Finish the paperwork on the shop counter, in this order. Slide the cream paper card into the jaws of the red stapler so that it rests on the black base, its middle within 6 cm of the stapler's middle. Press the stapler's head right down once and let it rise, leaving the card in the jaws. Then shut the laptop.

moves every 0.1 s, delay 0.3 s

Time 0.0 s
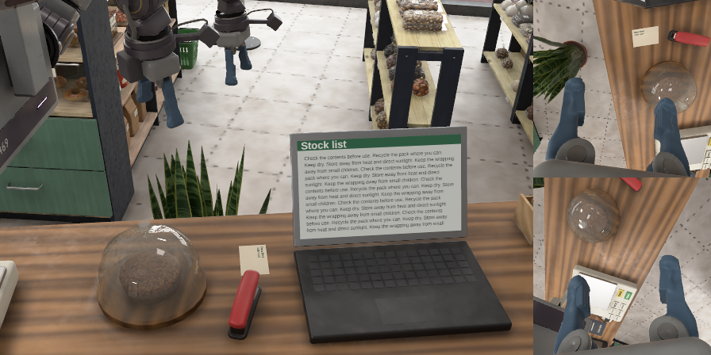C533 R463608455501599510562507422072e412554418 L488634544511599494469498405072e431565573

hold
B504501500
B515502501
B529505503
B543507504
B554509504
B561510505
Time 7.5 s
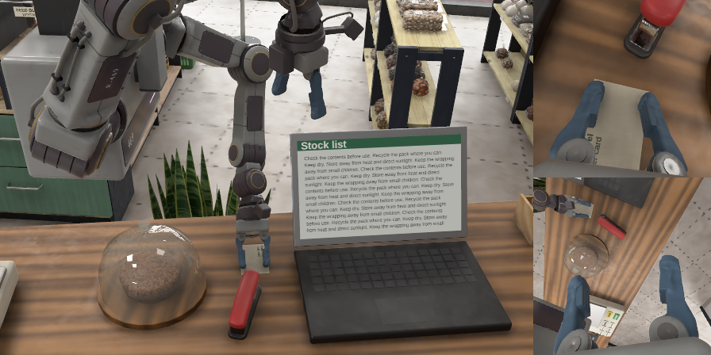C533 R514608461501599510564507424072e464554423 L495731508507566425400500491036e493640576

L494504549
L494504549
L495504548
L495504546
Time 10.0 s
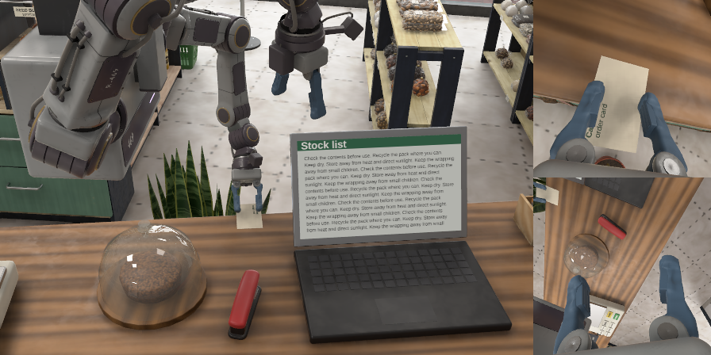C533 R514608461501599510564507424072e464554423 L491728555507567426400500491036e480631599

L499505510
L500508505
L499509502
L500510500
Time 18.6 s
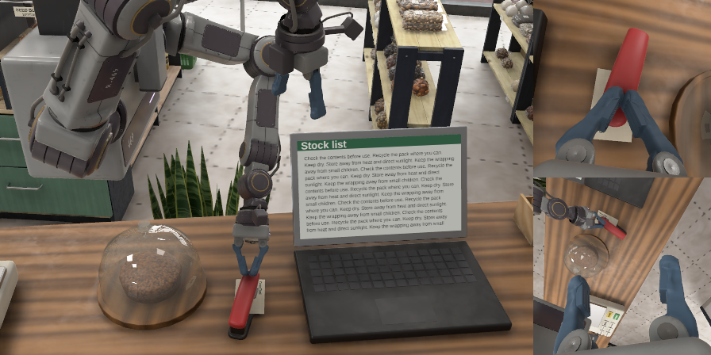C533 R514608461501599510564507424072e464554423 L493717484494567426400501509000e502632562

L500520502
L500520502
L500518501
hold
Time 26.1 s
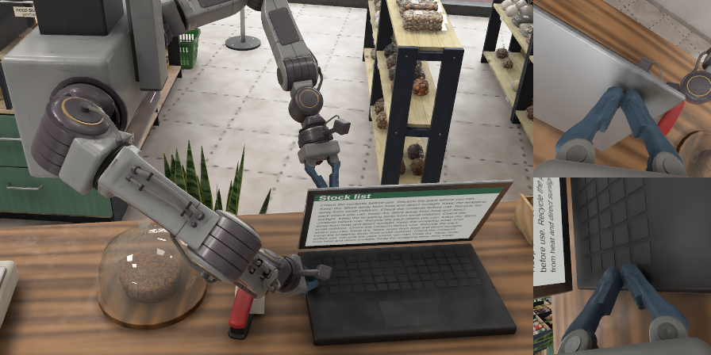C533 R527725490556564552519551416000e487644421 L533676494524566429407495464000e501598574

R483489498 L501533469
R477483495 L501536472
R470481494 L501537477
R466484496 L501537479501500500500
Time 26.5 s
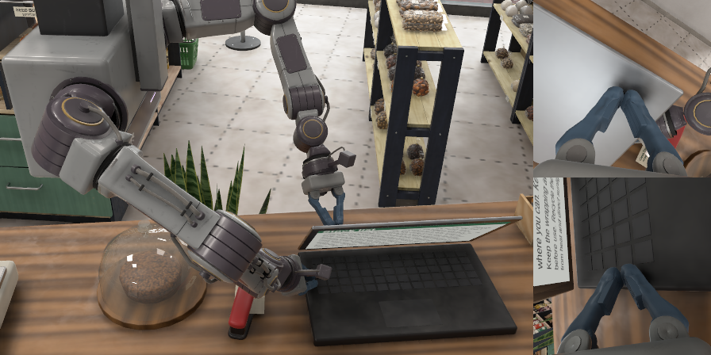C533 R525725491554565553519552417000e487644421 L534684480523565428406494465000e506607562

R470486498 L500540482502500501500
R476491499 L499544482
R486495499 L499544485
L499545489
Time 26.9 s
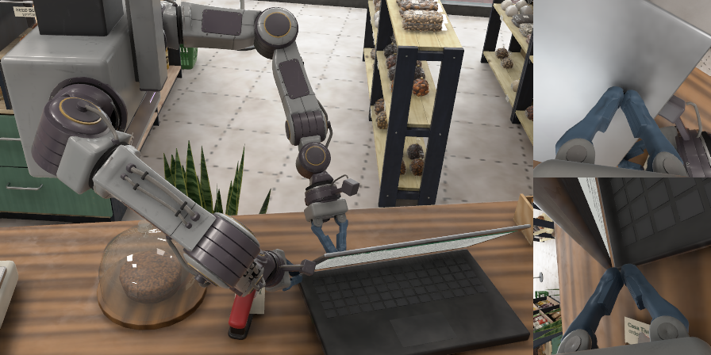C533 R517719489553565554519553417000e486641415 L535694472522565428407493465000e506615553

R497500500 L499544490
L499541491
L500535494501500501500
L500529496
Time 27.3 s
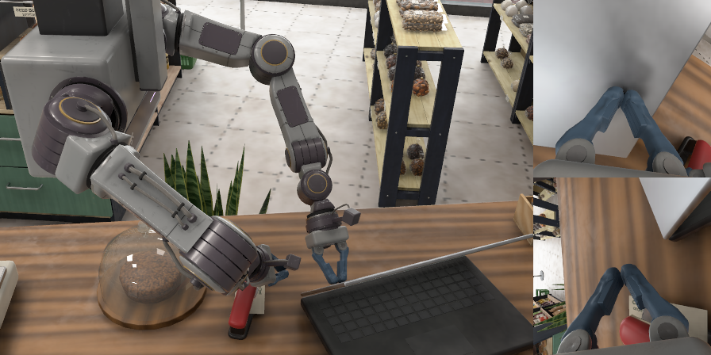C533 R511717488553565554519553417000e486640413 L536707466522566428407493465000e504627544

L500524496
L500519496
L500518496
L499516497
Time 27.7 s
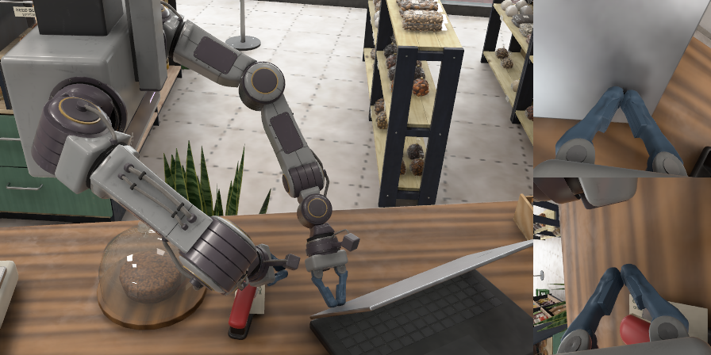C533 R511717488553565554519553417000e486640413 L536718463521567429407492465000e499638538

L499512498
hold
hold
hold
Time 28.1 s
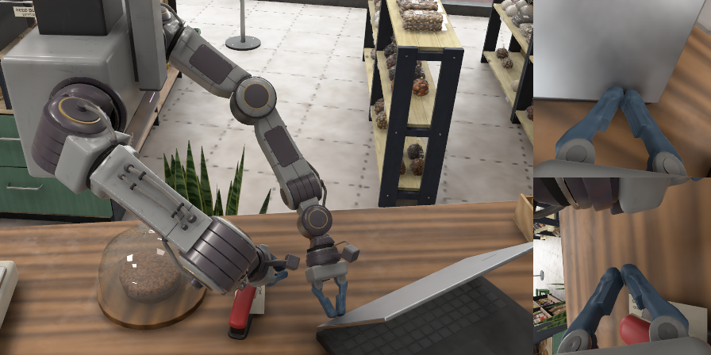C533 R511717488553565554519553417000e486640413 L536724462521567429407492465000e495644534

hold
hold
L500502500
L500503500
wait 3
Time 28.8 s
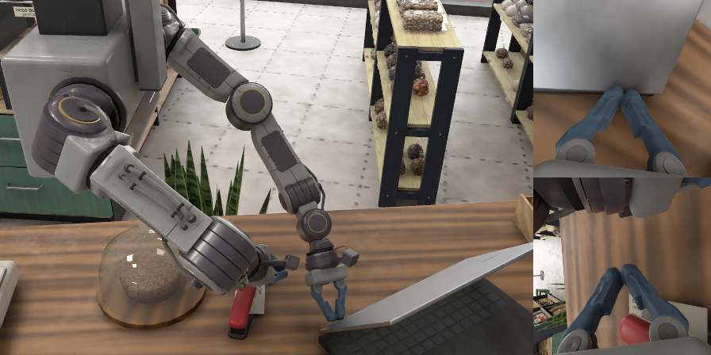C533 R511717488553565554519553417000e486640413 L536725462521567429407492465000e493645532

hold
L500502500
hold
L500503500
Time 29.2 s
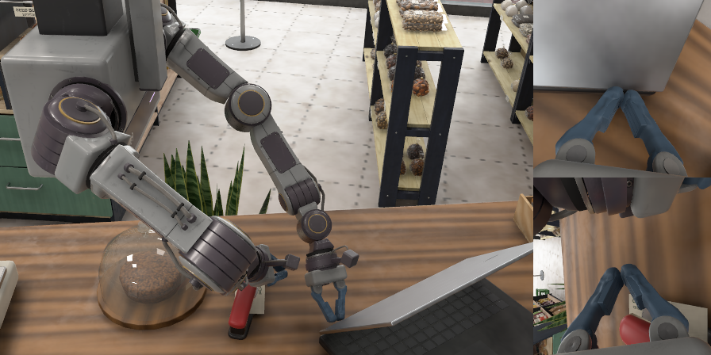C533 R511717488553565554519553417000e486640413 L536726462521567429407492465000e493646532

hold
hold
hold
hold
hold
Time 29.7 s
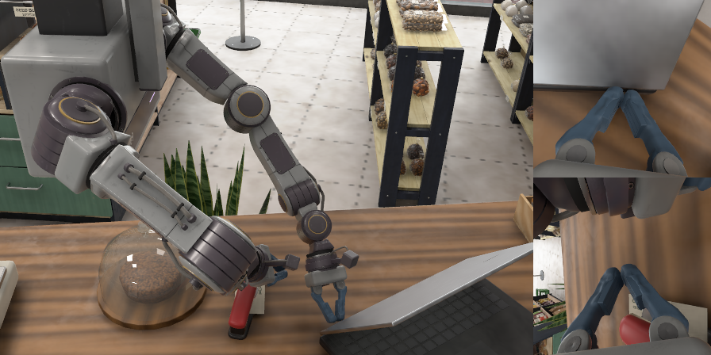C533 R511717488553565554519553417000e486640413 L536726462521567429407492465000e492647531

L500501500
hold
hold
L500501500
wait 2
L500501500
L500502500
hold
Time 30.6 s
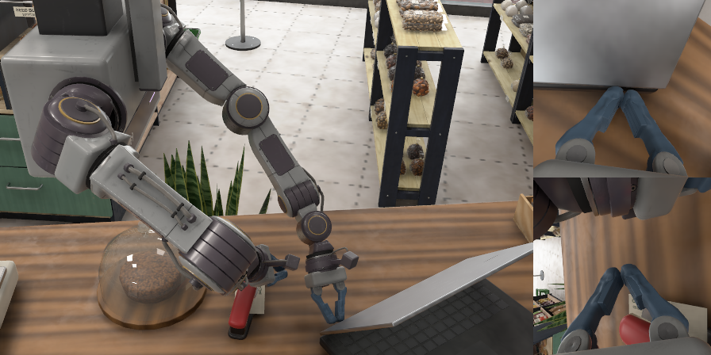C533 R510717488553565554519553417000e486640413 L536727462521567429407492465000e491647531

hold
hold
R500500500500500500536 L496493506
R500499498 L492485514
R500492492 L491472524
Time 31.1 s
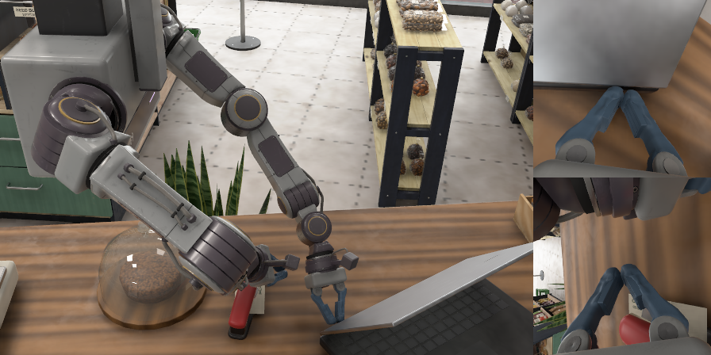C533 R510717488553565554519553417000e486640413 L536727462521567429407492465000e491648531

R500484482 L492463530
R499473467 L495455532
R501464457 L499451533499500500500
R504460450 L502448534
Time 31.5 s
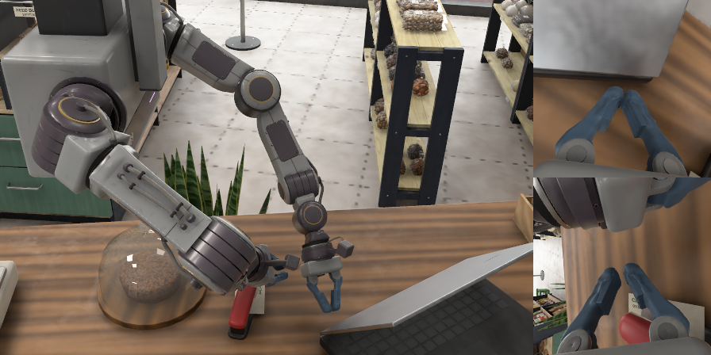C533 R510715487553565554519553417008e485640412 L533721467522567429407493465000e497641538

R508461447 L504448534
R513465445502497500500 L505448534500501500500
R519469444504495500500 L505448534
R525474444506492500500 L505448534500500499500
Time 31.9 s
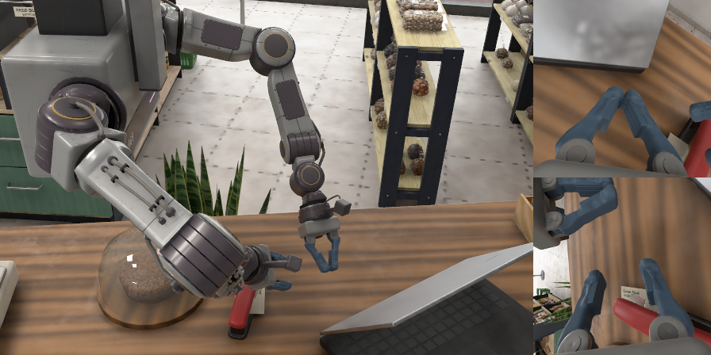C533 R511704472553565554519552417036e482629399 L533705478522567429407493464000e505624553

R530479445507491501500 L504449534
R533483445507491501500 L504453531
R535485444507491501500 L504459527e485465525
R536486445507491501500 L503469520
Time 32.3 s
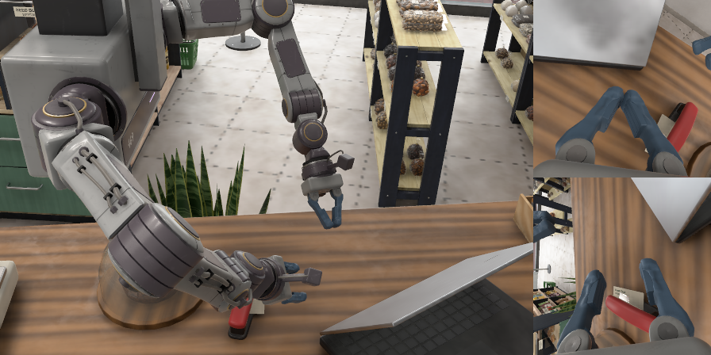C533 R517693453550563560525556421036e471615385 L535687490523566429407494464000e505608567

R537486445507491501500 L502479514
R535486448507491500500 L501489508
R534488452506492500500
R531491466505493500500 L500498500
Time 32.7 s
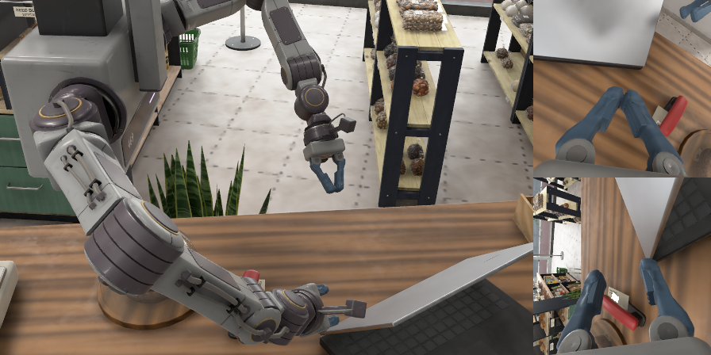C533 R529688434542558570532563429036e466611382 L536674499523566429407494464000e500596576

R529496481503495500500
R525501498502497500500
R522505509
R520506516
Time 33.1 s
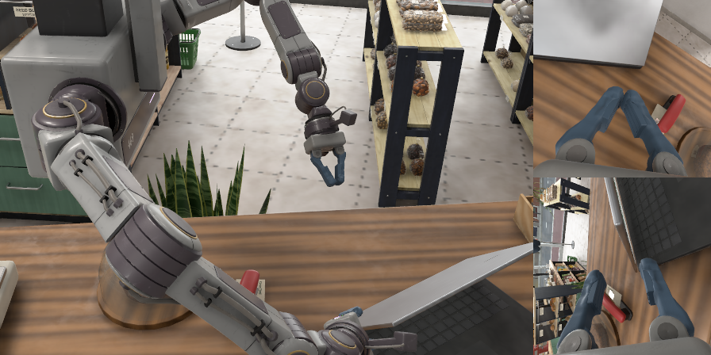C533 R541684419535552578538568437036e471615385 L536672500523566429407494464000e498594578

R518506518
R516506517
R514505514
R510504510
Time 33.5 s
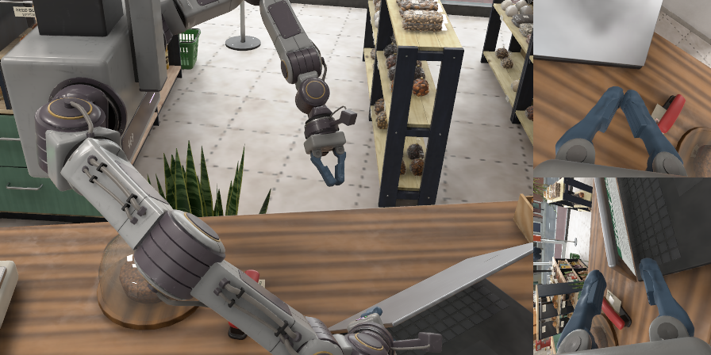C533 R548685422533552579539569439036e477621391 L536672500523566429407494464000e498594578

hold
hold
R500500500
hold
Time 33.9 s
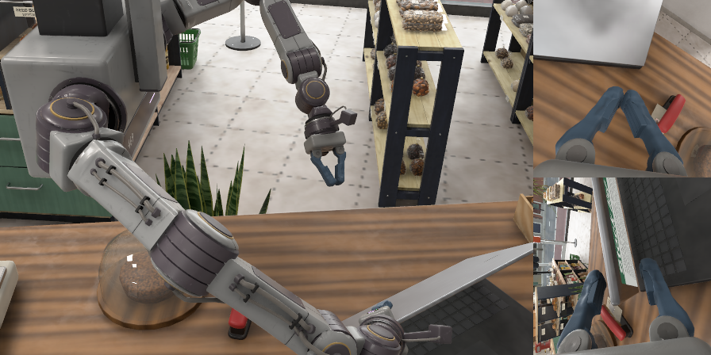C533 R553687426533551579539569439036e480624395 L536672500523566429407494464000e498594578

R500500500500500500464
R499499501
R499498502
hold
R499499502
R496499507500502500500
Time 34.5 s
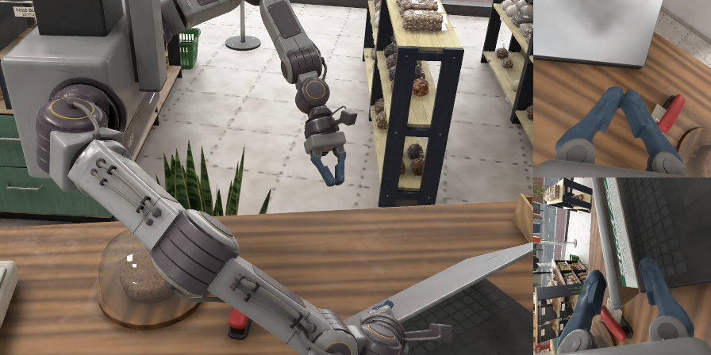C533 R553687427533552579539569439034e481625395 L536672500523566429407494464000e498594578

R493500515500504500500
R489499525500506500500
R486499531500507500500
R483499535500508500500
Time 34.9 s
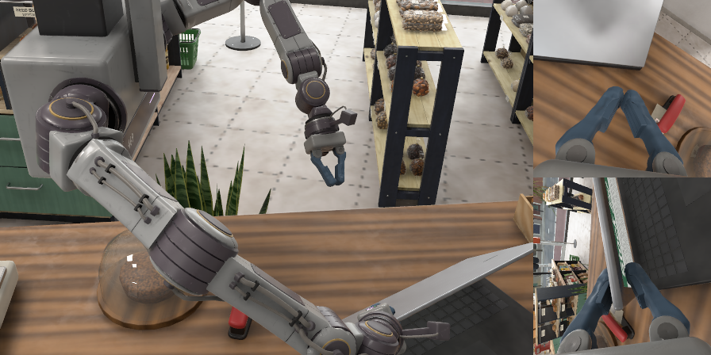C533 R552687428534552578538568438007e480623395 L536672500523566429407494465000e498594578

R482499537500509500500
R482499537501509500500
R481499538501508500500
R481499538501508500500
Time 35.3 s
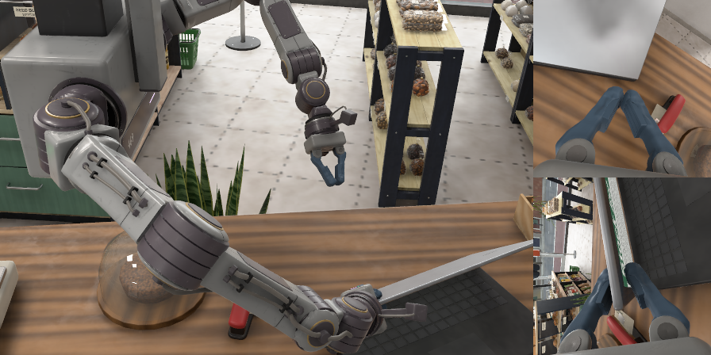C533 R548687439542552575532568434006e478618391 L536672500523566429407494465000e499594578

R481499538500508500500
R482499538500508500500
R482499538500508500500
R482499538500508500500
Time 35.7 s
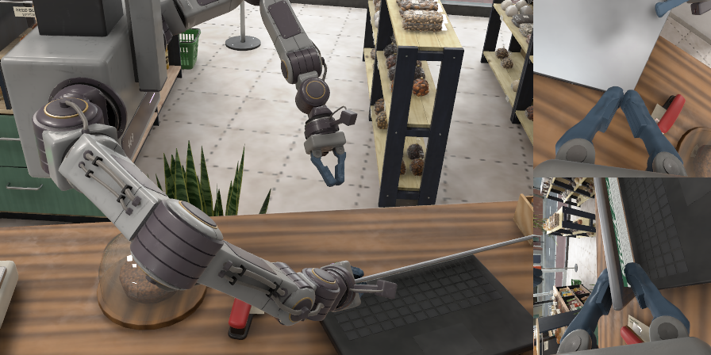C533 R542687451550551570525569432006e476616389 L536672500523566429407494465000e499594578

R482499538500508500500
R483499538500508500500
R483499537500508500500
R484499534500507500500
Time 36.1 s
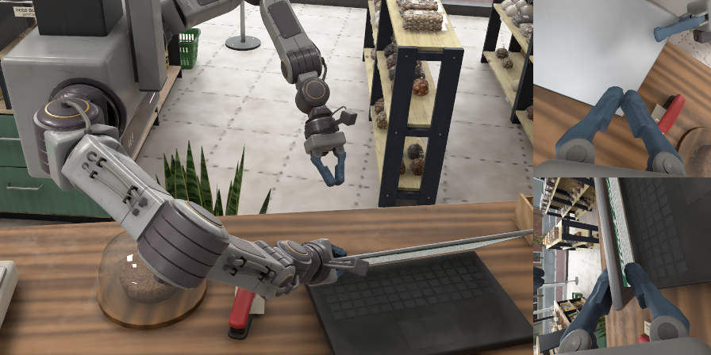C533 R536687464557552564517568429006e478618391 L536672500523566429407494465000e499594578

R485499530500506500500
R489499524500505499500
R492499518500503499500
R495499511
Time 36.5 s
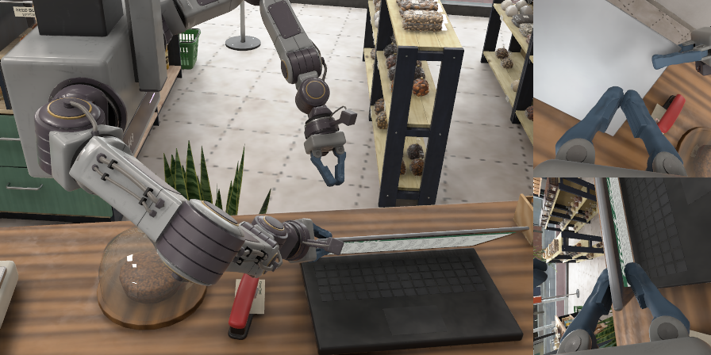C533 R530687476563552557509568428006e482621396 L536672500523566429407494464000e499594578

R498499505500500500500
hold
hold
hold
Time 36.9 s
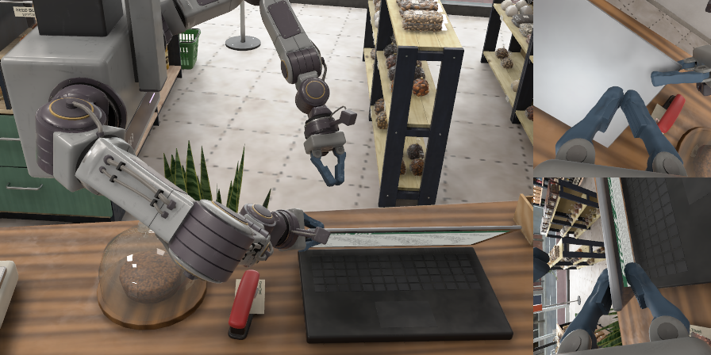C533 R528687482566552554506568427006e485624401 L536672500523566429407494465000e498594578

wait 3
R500498500
hold
hold
R500504497503499499500
R500510493506499499500
R501516488509499500500
R500523484509500501500
R498527483509501502500
